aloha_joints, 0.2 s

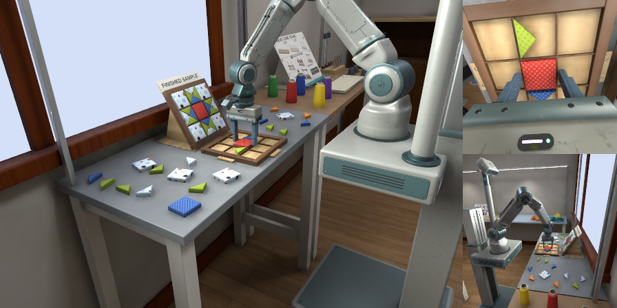R joints 8 38 44 120 -43 39 -29, 443 197 870, -1 0 -100, 100 6 0, 64. Torso joints 516. Base. Camera -170 1061 1300, 56 -72 -41, -80 -60 -4
[0.146, 0.668, 0.770, 2.091, -0.744, 0.682, -0.504, 0.58, 0.516, 0.000, 0.000, 0.000]

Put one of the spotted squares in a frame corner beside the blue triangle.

[0.149, 0.664, 0.774, 2.091, -0.740, 0.686, -0.507, 0.65, 0.516, 0.000, 0.000, 0.000]
